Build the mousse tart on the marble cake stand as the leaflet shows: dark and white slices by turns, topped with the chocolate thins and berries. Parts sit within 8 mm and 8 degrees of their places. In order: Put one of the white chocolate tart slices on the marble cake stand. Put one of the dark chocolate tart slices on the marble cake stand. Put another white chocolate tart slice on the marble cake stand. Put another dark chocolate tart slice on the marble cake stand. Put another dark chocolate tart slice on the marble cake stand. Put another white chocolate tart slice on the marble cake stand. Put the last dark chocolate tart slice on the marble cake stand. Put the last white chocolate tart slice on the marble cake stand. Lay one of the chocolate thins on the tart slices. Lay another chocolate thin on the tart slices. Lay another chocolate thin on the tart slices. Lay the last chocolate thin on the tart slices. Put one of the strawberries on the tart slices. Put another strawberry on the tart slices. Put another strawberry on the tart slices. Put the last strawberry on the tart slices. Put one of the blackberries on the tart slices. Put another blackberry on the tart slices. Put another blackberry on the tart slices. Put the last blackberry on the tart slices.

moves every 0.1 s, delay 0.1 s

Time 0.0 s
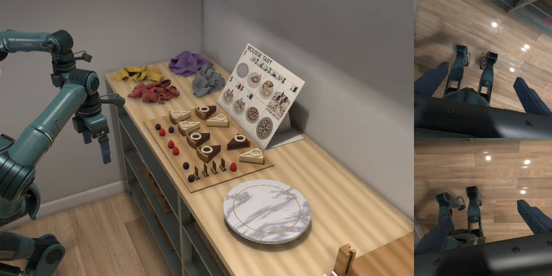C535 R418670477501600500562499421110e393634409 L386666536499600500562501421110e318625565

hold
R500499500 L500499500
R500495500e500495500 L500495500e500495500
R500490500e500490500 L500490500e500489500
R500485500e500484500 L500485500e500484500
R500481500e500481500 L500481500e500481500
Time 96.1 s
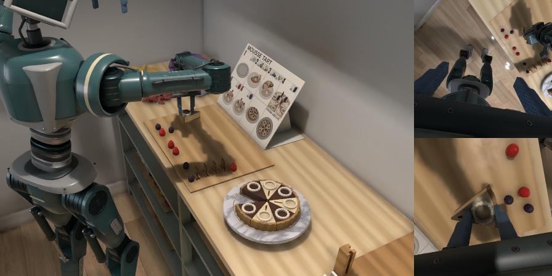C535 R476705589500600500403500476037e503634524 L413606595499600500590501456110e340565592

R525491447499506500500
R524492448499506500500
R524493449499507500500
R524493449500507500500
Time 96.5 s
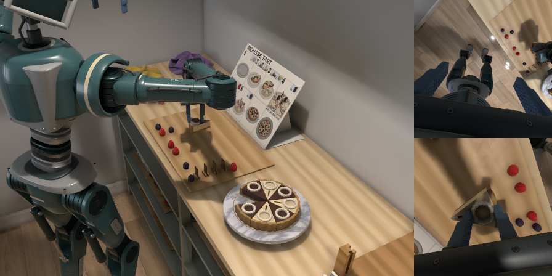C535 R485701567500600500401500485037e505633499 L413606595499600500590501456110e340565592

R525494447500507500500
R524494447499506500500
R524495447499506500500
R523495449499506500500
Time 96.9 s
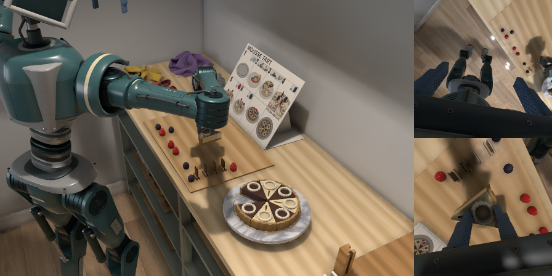C535 R495699545500600500400500495037e499632473 L413606595499600500590501456110e340565592

R524495448499507500500e469503452
R524496447499507500500e467506455
R524497447500507500500
R523497448500507500500
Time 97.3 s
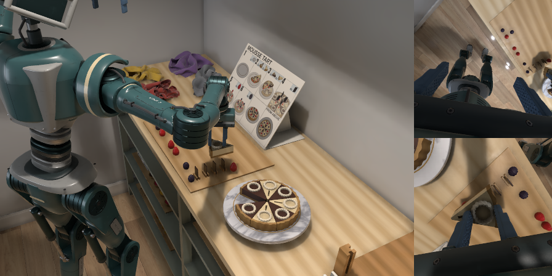C535 R504697523500600500400500505037e486633453 L413605595499600500590501456110e340565591

R523497448499507500500
R523498448499506500500
R524499448500506499500e473502481
R524501449500507499500e476504484
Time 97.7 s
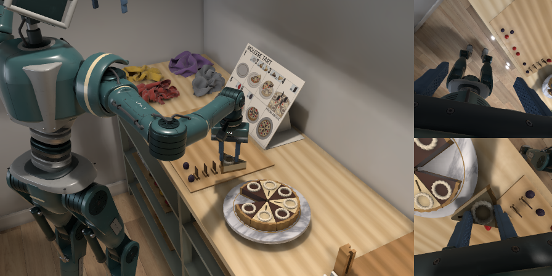C535 R514696501499600500401500514037e473633441 L413606595499600500590501456110e340565592

R521505453500506500500
R518509460499505500500
R512513474
R506515487500502499500
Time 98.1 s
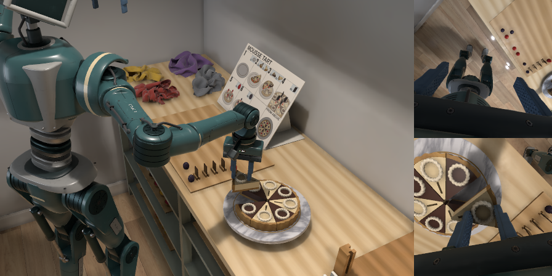C535 R522699483500600500403500522037e464634436 L413606595499600500590501456110e339564592

R502510495
hold
hold
hold
R501504501
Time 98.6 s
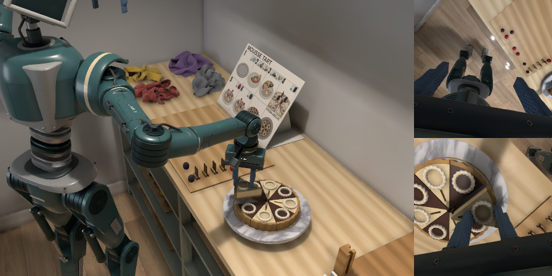C535 R522703481500600500403500523037e464634436 L413606595499600500590501456110e339564592

R501510501e503505502
R501516501e503506502
R501519501e506505504
R502518500e505502503
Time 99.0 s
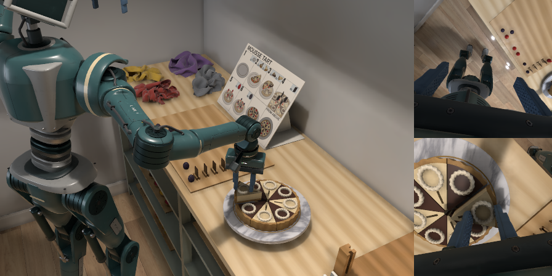C535 R523708481500600500403500523037e464635436 L413606595499600500590501456110e339565592

R502515499e506503504
R502510499e503502502
R502506500500500500513e503501502
R501503500e501503501
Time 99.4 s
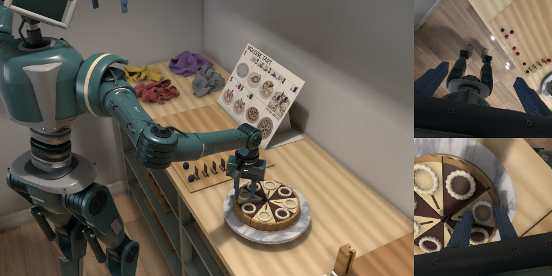C535 R524714481500600500403500523037e466636437 L413605595499600500590501456110e340565591

Re500501500
hold
hold
hold
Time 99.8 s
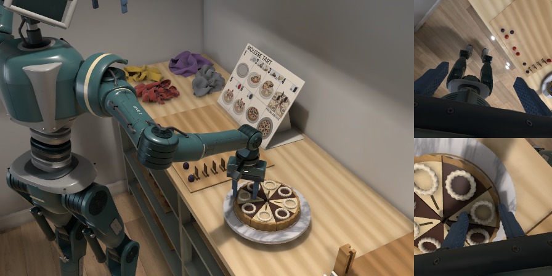C535 R524714481500600500403500523050e467636438 L413606595499600500590501456110e340565592

hold
R499493502500500500468
R497485506500498500500
R491483517500493500500
R486487529500488500500e505498503
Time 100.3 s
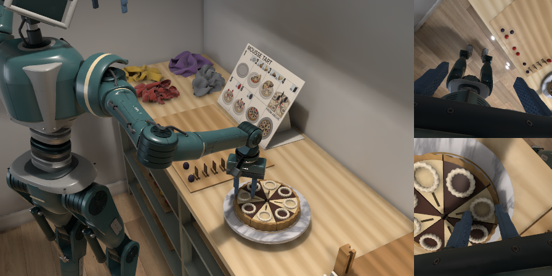C535 R524711482500600500403500522035e466636437 L413606595499600500590501456110e340565591

R482492540500485500500e512500508
R478496546500483500500e518500513
R476500548500482501500e521499515
R477502548500481501500e524499518
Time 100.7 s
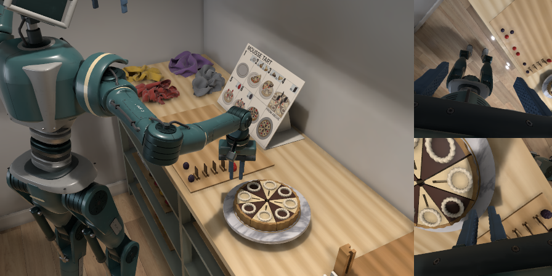C535 R516707497500600500400500502018e471635440 L413606595499600500590501456110e340565592

R477503549500481500500e527500523
R477506547500482500500e528501527
R478509545500483500500
R481512540500484500500
